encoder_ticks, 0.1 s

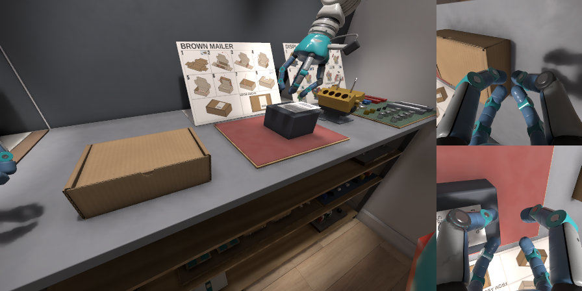R joints 82 101 -97 98 127 -63 -34, 399 -481 150, 8 36 -93, 82 50 27, 40, tips 0 -27 123, 26 0 123, 0 27 123, -26 0 123. L joints 51 40 -42 98 89 -80 -2, 447 97 102, -11 -56 -82, -57 72 -41, 12, tips 0 13 123, 13 0 123, 0 -12 123, -13 0 123. Torso joints 431. Base. Head -35 31. Camera 150 -52 246, 69 -49 -52, -58 -81 0
2978,3201,940,3165,3494,1331,1666,40,0,-27,123,26,0,123,0,27,123,-26,0,123,2630,2502,1567,3159,3057,1132,2022,12,0,13,123,13,0,123,0,-12,123,-13,0,123,431,0,0,2048,1644,2406

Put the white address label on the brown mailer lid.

2939,3192,925,3012,3617,1274,1479,40,0,-26,123,27,0,123,0,27,123,-26,0,123,2630,2502,1567,3159,3057,1132,2022,12,0,13,123,13,0,123,0,-13,123,-12,0,123,432,0,0,2048,1646,2407
